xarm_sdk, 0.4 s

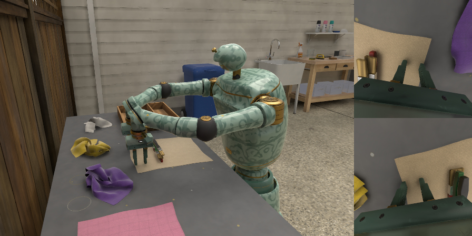R 652 -90 15, 0 0 -100, -100 1 0, 32. L 654 79 17, 0 0 -100, 100 -1 0, 31. Base. Camera 821 1053 563, -31 -89 -33, -94 33 0
right.set_servo_cartesian([651.9, -90.4, 15.4, -179.9, 0.2, -90.3])
right.set_gripper_position(247)
left.set_servo_cartesian([654.3, 78.5, 16.9, 179.7, 0.1, 89.5])
left.set_gripper_position(242)
base.move(0.0, 0.0, 0.0)

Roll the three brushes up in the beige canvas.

right.set_servo_cartesian([651.5, -91.0, 13.7, -179.9, 0.2, -90.3])
left.set_servo_cartesian([653.8, 77.4, 16.2, 179.7, 0.1, 89.5])
base.move(0.0, -0.1, 0.0)
